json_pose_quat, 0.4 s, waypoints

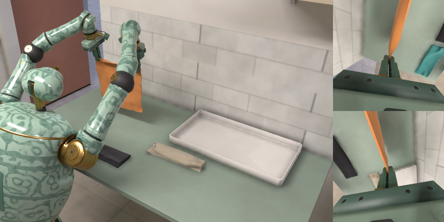R 646 -125 331, 24 1 -97, 97 0 24, 3. L 641 127 330, 26 0 -97, -97 -1 -26, 4. Base. Camera -521 -1063 972, 72 48 -50, 56 -83 2
{"right": {"position": [0.646, -0.125, 0.331], "rotation": [0.085, 0.701, 0.702, 0.090], "gripper": 0.003}, "left": {"position": [0.641, 0.127, 0.330], "rotation": [0.092, -0.705, 0.697, -0.093], "gripper": 0.004}, "base": [0.000, 0.000, 0.000]}

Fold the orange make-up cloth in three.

{"right": {"position": [0.645, -0.130, 0.331], "rotation": [0.085, 0.702, 0.702, 0.089], "gripper": 0.004}, "left": {"position": [0.641, 0.131, 0.330], "rotation": [0.093, -0.705, 0.697, -0.093]}}
